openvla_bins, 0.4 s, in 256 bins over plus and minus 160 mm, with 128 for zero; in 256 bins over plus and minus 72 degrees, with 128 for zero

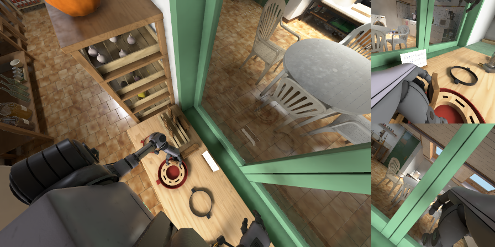R 287 412 548, 37 6 93, 69 -69 -23, 24, tips 15 20 124, 23 73 125, 5 44 75, -11 40 66, -27 38 60. L -78 275 856, 0 91 42, -100 2 -4, 44, tips 15 -6 124, 24 -86 125, 5 -43 74, -11 -40 66, -27 -38 59. Base. Head 43 68. Camera 1011, 0 -38 -93

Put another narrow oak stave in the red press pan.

128 128 128 128 128 128 64 128 128 128 128 128 128 128 128 128 128 128 128 128 128 128 129 91 111 132 127 124 117 128 128 128 128 128 128 128 128 128 128 128 128 128 128 128 128 128 128 128 128
